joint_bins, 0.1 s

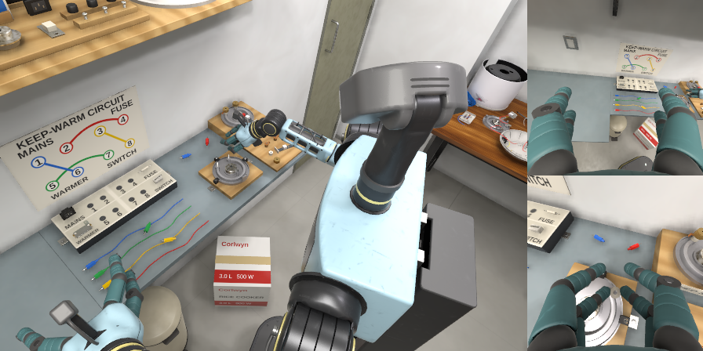R joints -13 32 16 108 34 -55 88, 506 -430 110, 71 -4 -70, -4 -100 2, 23, tips 19 -20 131, 19 20 131, -19 14 130, -19 -14 129. L joints -2 55 58 142 -87 88 -73, 384 315 486, 81 -37 -46, -35 -93 12, 112, tips 19 66 131, 19 -66 131, -19 -66 131, -19 66 131. Torso joints 875. Base. Camera 124 412 976, 18 -64 -75, -93 -36 8

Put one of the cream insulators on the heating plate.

128 127 127 126 127 130 127 54 128 128 128 128 128 128 128 128 128 128 128 128 128 128 128 128 128 128 128 255 128 128 128 128 128 128 128 128 128 128 128 128 128 128 128 128
